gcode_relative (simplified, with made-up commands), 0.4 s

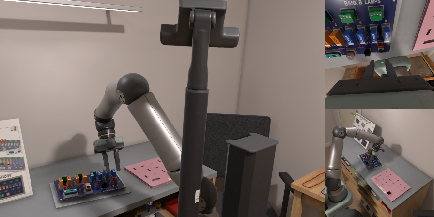R 423 84 93, -53 10 -84, -18 -98 0, 31. Base. Camera -530 623 625, 75 -61 -25, -62 -78 4

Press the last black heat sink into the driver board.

G91 G1 X-18.4 Y-108.5 Z2.8 A-4.9 B-25.6 C5.2 S25.5
